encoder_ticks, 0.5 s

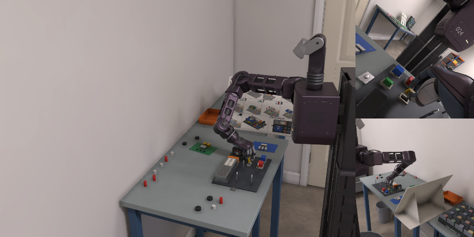R joints 91 31 -127 102 -42 71 60, 300 -92 45, -23 5 -97, -94 23 24, 4, tips 13 30 104, 20 47 105, 5 46 106, -8 35 49, -18 35 44. Torso joints 651. Base. Camera 268 1549 992, 20 -89 -41, -98 -20 -5
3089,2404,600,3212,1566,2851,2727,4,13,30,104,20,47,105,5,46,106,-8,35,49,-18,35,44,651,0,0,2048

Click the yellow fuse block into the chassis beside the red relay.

3105,2401,589,3247,1523,2810,2751,0,14,37,102,19,44,104,5,42,103,-8,35,48,-18,35,44,651,0,0,2048
